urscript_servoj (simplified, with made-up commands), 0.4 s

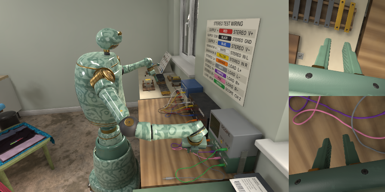R joints 46 54 -34 66 116 -101 -51, 515 -432 73, 8 40 -91, 98 -19 0, 23. L joints 2 60 17 109 91 -101 40, 444 505 160, 39 1 -92, 1 -100 -1, 23. Torso joints 312. Base. Camera 272 -1104 707, 2 91 -41, 100 -5 -7
right: servoj([0.8044, 0.9340, -0.5862, 1.1548, 2.0171, -1.7637, -0.8883])
right: rq_move(201)
left: servoj([0.0273, 1.0504, 0.2948, 1.8944, 1.5888, -1.7694, 0.6946])
left: rq_move(202)
set_torso([0.312])
set_base([0.000, 0.000, 0.0000])

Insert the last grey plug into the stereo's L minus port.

right: servoj([0.8219, 0.9442, -0.5897, 1.0913, 2.1156, -1.9521, -1.1426])
